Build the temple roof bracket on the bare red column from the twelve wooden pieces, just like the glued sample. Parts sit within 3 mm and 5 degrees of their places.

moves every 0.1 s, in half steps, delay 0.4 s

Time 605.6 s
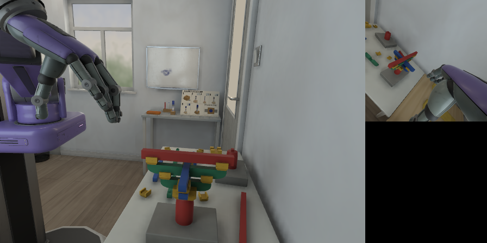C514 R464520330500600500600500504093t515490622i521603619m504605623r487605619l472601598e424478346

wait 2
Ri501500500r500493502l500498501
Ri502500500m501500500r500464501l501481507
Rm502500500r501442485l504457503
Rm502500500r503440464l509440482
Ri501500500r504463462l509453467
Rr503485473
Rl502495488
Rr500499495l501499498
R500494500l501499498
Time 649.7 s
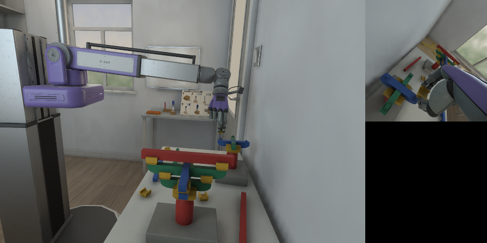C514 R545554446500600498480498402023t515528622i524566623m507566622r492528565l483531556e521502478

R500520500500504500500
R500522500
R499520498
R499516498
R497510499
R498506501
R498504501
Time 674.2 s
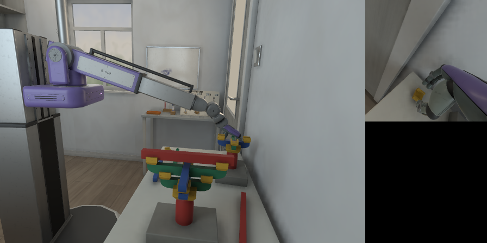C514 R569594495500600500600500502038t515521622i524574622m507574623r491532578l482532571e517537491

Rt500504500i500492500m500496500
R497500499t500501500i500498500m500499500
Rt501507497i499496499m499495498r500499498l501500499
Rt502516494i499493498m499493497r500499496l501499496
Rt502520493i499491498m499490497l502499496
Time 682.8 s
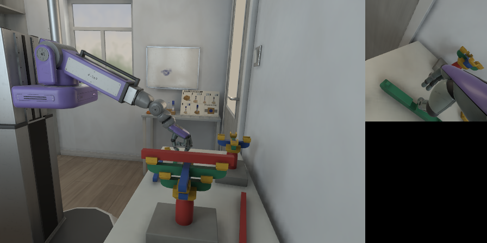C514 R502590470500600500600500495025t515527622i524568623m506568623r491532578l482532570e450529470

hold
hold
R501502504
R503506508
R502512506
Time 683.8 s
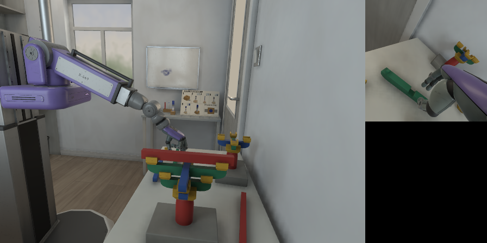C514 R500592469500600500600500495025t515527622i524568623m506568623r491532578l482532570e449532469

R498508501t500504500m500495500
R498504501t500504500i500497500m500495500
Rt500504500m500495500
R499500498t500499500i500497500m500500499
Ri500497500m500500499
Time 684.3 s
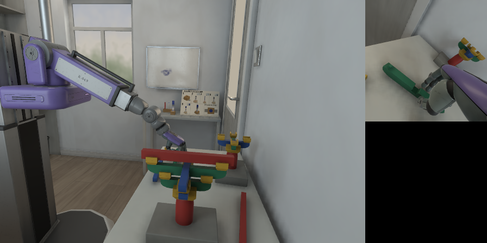C514 R500597469500600500600500495018t515532622i524566623m506563623r491532578l482532570e450536469

Ri500497500
Ri500497500
Ri500496499
Rt500502500i500499500
Rt501509497i499497499m500496498r500499498l501500499
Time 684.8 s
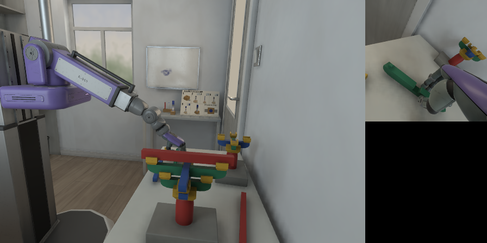C514 R500598469500600500600500495015t515532622i524562623m507562623r491532578l482532570e450536469

Rt502516494i499494498m499493497r500499496l501499497
Rt502518493i498491498m499491497l502499496
Rr500499496l502500496
Rm500492497r500499496l502500496
Rr500499496l501499496
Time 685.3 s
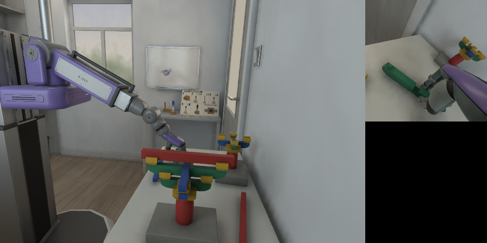C514 R500598469500600500600500495012t515533622i524560622m507561622r491531577l482532569e450536469

Rr500499496l501499496
R500494500r500499496l501499496
R500486500r500499496
R499468498r500499496l500500498
R497450499
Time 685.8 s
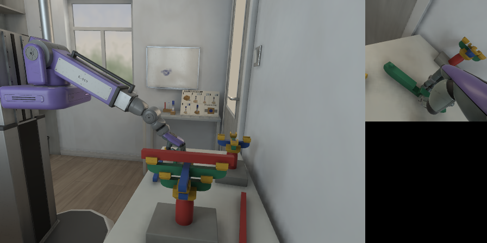C514 R500598469500600500600500495011t515534621i523560622m507560623r492530572l484530562e450536469

R500446500r500500496l500501499
R500454500
R499472498
Rt501516494r500500497
hold
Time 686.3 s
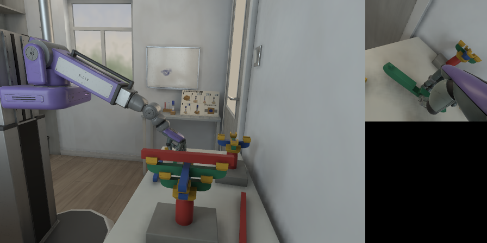C514 R500590469500600500600500495011t515534621i523560622m507560622r492528567l483530558e449529469

hold
R511488494
R523474486
R542456475503502501500
R560440465502504499500
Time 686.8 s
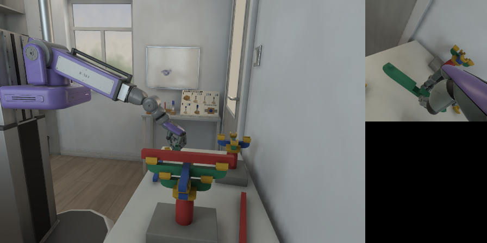C514 R500585469500600500600500495011t515534621i523559622m507560623r492529565l483531557e449526469

R568428458502504499500
R571424455502504499500
R575424453501504497500
R577424455501506497500
R576428455504508499500
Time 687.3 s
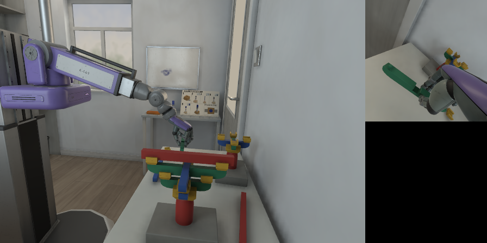C514 R511575463500600501600500493011t515534621i523559622m507560623r492529565l483531557e461516463

R579432454504508499500
R586448454503508497500
R592466454501508496500
R588484459499508496500
R573498467497508497500
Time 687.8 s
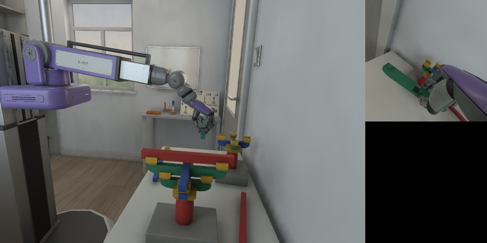C514 R531555451500600504599500488011t515534621i523559622m507560623r492529565l483531557e481501453

R552508478
R533510486499504498500
R513504494499502498500
R501500497
hold
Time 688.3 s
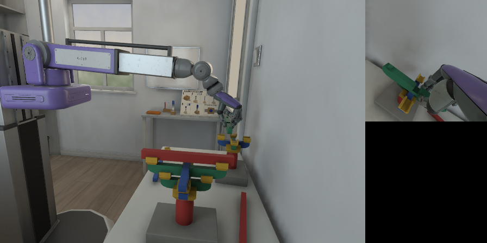C514 R554549440502600503598499481011t515534621i523559622m507560623r492529565l483531557e501498445

hold
hold
hold
hold
R496496501i500493498m499492496
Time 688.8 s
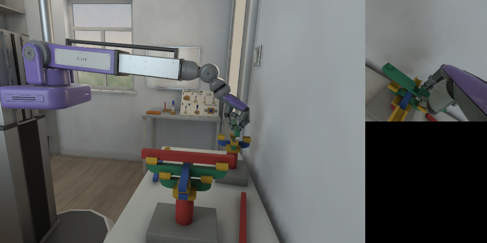C514 R557551439503600503598498480011t515534621i523559622m507560623r492529565l483531557e503499445

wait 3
R497502497500504500500
R494506496
R496508499496504499500
R498508501494502500500
R498510501
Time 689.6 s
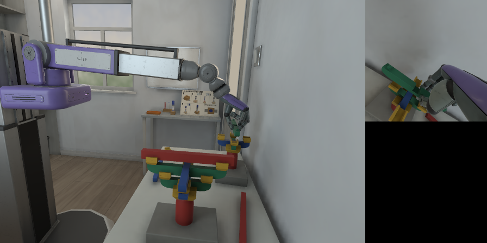C514 R557551439503600503598498479011t515534621i524559622m506560622r492529565l483531557e503499445

R497512499498500501500
R497510499
R498510501
R497508499502500499500
R497506499504500499500
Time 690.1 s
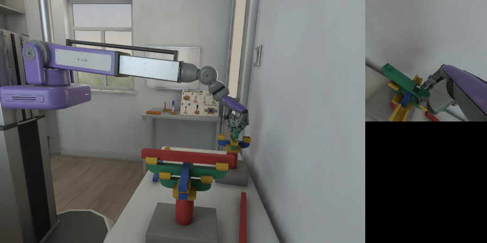C514 R556554438503600500597497477011t515534621i524559622m506560622r492529565l483531557e503502447

R497502497506498498500
R499502498
hold
hold
hold
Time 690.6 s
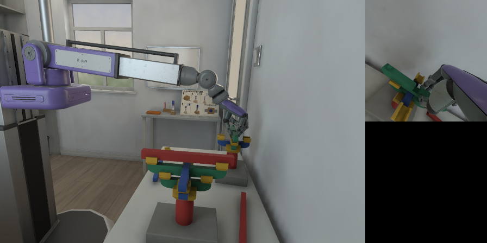C514 R556557438503600501597498477011t515534621i524559622m506560622r492529565l483531557e502504446

R498500501t501508497i499496499m500496498r500500499l501500500
R498502501500502500500t501500500i500501500m500499500r500500501l501500500
Rt500499500m500501500r499500500l500500501
Ri500501500r500500499l500500501
Rt500500499i500501500m500501500r500500499
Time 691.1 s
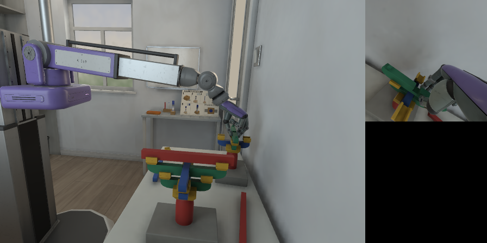C514 R557557438503600502598497478011t515533622i524559622m506560622r492529565l483531557e503505445

R497498499t500499500i500501500m500501500
Rt500496500i500505501m500505500r500500501
Rt500495500i500507500m500506500r500500504l500499505
Rt500497500i500506500r499502509l500501508
R498494501l500500506
R496480499r499502506l499502508
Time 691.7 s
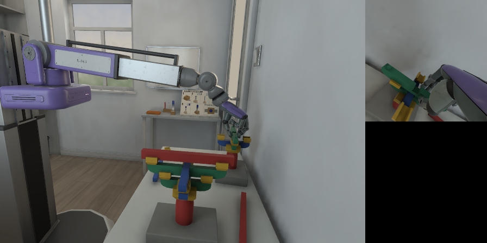C514 R557558438503600502597498477017t515530622i524562623m506563622r492529565l483531557e503505446

R489464499i500500499r500501503
R461458497502496499500r500501503l500501505
R428464495506492500500l500501502
R406492492508490499500l500501502
R397530491506490500500
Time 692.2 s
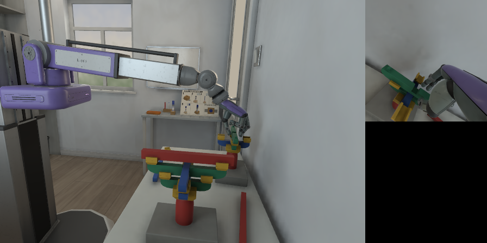C514 R556554438503600502597497477026t515527622i524568623m506568623r491531576l482531567e502502446

R396552491507490502500
R396560493507490502500
R399562496507492502500
R398566499507494502500
R400564498505494502500
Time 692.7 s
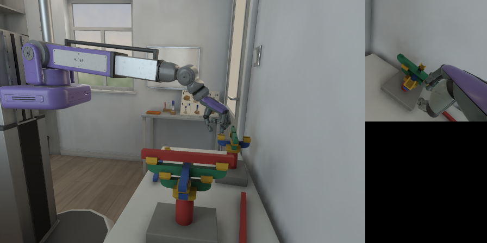C514 R532556437503600508599498486026t515527622i524568623m506568623r491532578l482532570e479504441

R400564498503494503500
R404566497503494501500
R408566496504494501500
R415558497
R426548500501496502500
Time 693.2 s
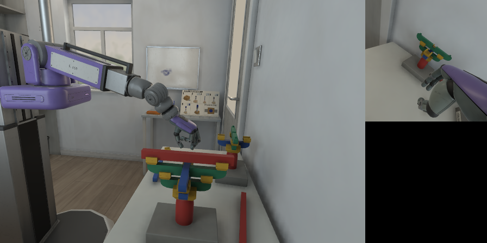C514 R505574436502599513600499492026t515527622i524568623m506568623r491532578l482532570e454518438

R445534500
R464522500501498502500
R483510499
R496502499501500502500
hold
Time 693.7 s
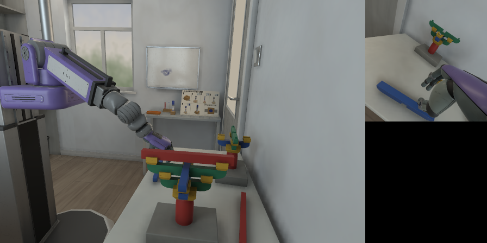C514 R484588436501599515600499496026t515527622i524568623m506568623r491532578l482532570e436529437

hold
hold
hold
hold
R501500502
hold
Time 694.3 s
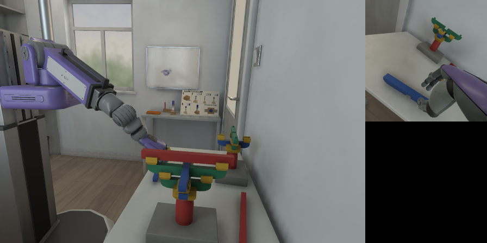C514 R482590436501599515600500496026t515527622i524568623m506568623r491532578l482532570e434530437

R500500500
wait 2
R499510498
R499522496
R499528496
R499526498t500501500i500501500m500499500
R500520500t500504500i500498500m500496500
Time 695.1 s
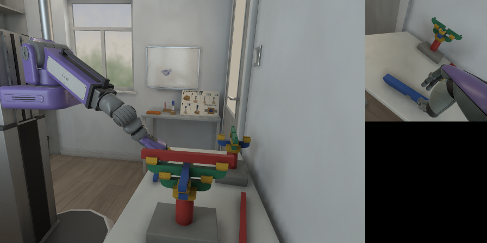C514 R482591436500599515600500496026t515527622i524568623m506568623r491532578l482532570e434531437

R500516500
R500510500t500504500m500496500
Rt500504500i500497500m500496500
Rm500496500
Rt500503500i500497500m500496500
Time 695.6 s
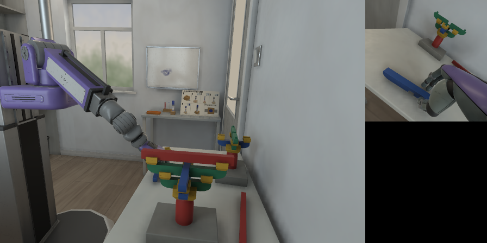C514 R482597436500599516600500496021t515530622i524567623m506565623r491532578l482532570e435536436

Rt500499500i500497500m500501500
Ri500497500m500501500
Ri500497500
Ri500497499
Rt501504499i499499500m500498499
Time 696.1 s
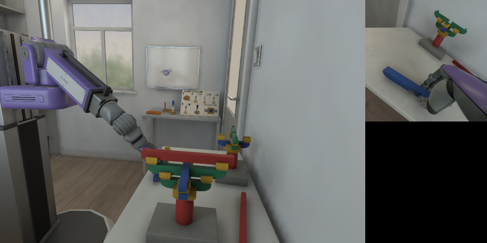C514 R482598436501599515600500496015t515532622i524563623m506562623r491532578l482532570e435537436

Rt501511497i499497499m500495498r500499497l501499499
Rt502517494i498493498m499492496r500499496l501499496
Rt502517494i499491498m499491497r500499496l502499496
Rt502515494m499491497r500499496l502500496
Rr500499496l502500496
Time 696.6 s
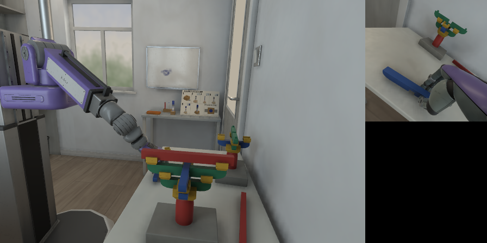C514 R482598436500599515600500496013t515533622i524561623m507562622r491531578l482532570e435537436

Rr500499496l501499496
Rt502516494r500499496l501499496
R498494501m500493497r500499496l500499496
R498488501r500499496
R500476500r500499496l500500498
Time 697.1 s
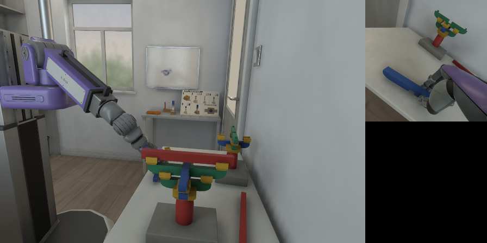C514 R482598436500599515600500496011t515534621i524560622m506560622r492530572l484531562e435537436

R500464500r500500496l500501499
R499466498
R499476498
R500486500r500500497l501500500
hold
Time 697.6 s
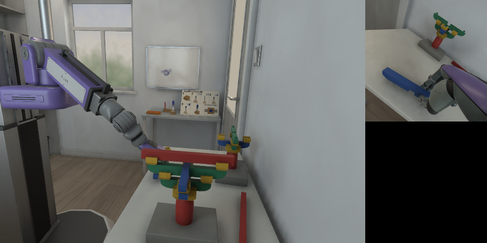C514 R482593436501599515600500496011t515534621i524559622m506560622r492528567l483530558e435533437

hold
hold
R516488499502508499500
R534472501503518501500
R553450507503534501500
R565432512503546501500
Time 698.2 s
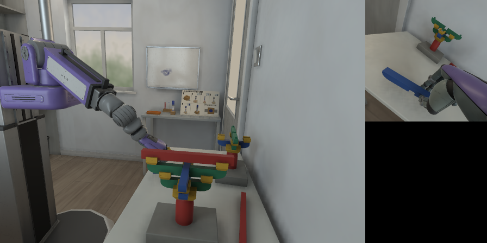C514 R482590436500599515600500496011t515534621i524559622m506560622r492528565l483531556e434530437

R571422516502552499500
R570418518501554496500
R568418519501556496500
R566418520501558496500
R565420518501558496500
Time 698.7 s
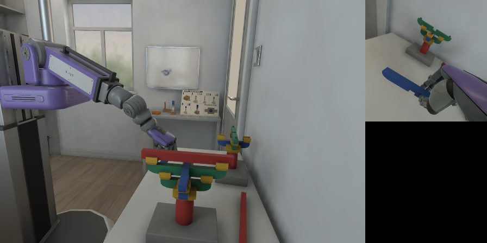C514 R495578437504598517595502468011t515534621i524559622m506560622r492528565l483531556e445519445

R565424518502556495500
R570434514501556496500
R575442510501556497500
R578454507501556497500
R582466504500556500500
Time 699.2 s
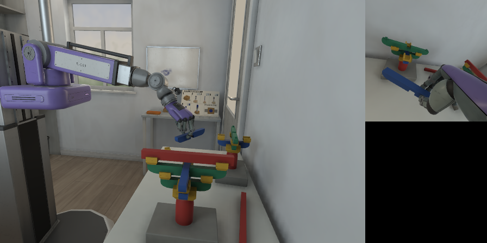C514 R513556442515598513566500425011t515534621i524559622m506560622r492528565l483531556e463503460

R584484503498556501500
R582498504499556503500
R570516506499550504500
R557528506499544504500
R537528502499532504500
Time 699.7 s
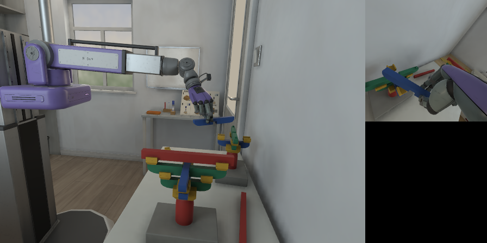C514 R535544444521598504520499402011t515534621i524559622m506560622r492528565l483531556e494494472

R520522502499520504500
R506512500501510502500
hold
hold
hold
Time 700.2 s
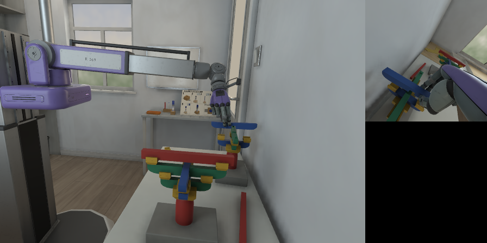C514 R550549445517598495480498402011t515534622i524559622m506560622r492528565l483531556e519500476

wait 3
R497496499
hold
hold
Rt501516494
hold
R497498499
R495506498500502500500
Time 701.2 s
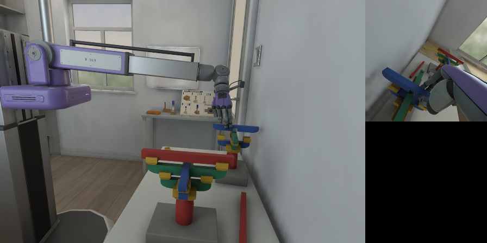C514 R551550445516599495478499403011t515534622i524559622m506560622r492528565l483531556e520500476

R493514498
R495514498500502500500
R497512499
R497510499
R498510501
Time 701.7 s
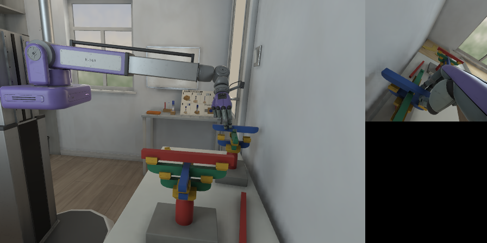C514 R550552445516599495477498403011t514534621i524559622m506560622r492528565l483531556e520502476

R497508499
R497508499
R497506499500498500500
R498504501
R497500499500500500500
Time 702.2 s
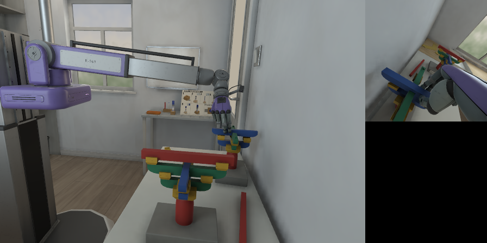C514 R550556445516599495476498403011t514534621i524559622m506560623r492528565l483531556e520504476

R497498499
hold
hold
R498500501500502500500t501508497i499497499m500496498r500500499
Rt499500500i500499500m500501500r500501500l501500500
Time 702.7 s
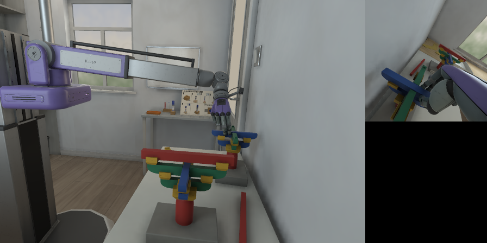C514 R550557445516599494477498403011t514534621i524559622m506560623r492528565l483531556e520506476

R497500499500502500500t500499500i500501500r499500500l499500500
R497498499m500501500r500500499l499500500
Rt500500499i500501500m500501500r500500499l500500501
Rt500499500i500501500m500501500l501500500
Rt500495500i500506501m500504500r500500501l501500501
Rt501495500i500507500m500505500r500500505l500499505
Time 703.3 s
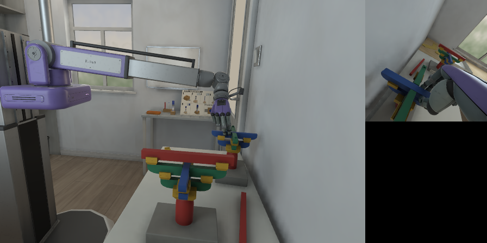C514 R550557445515599494476498403014t514532622i524560622m506562623r492529565l483531556e521506476

Rr499501509l500500509
R497496499t501499500l500500506
R497482499i500501500m500501500r499502506l499502508
R493464504500498500500t500498500i500502500m500503500r500501503
R474452524501492502500t500495500i500505500m500506500r500501503l500501505
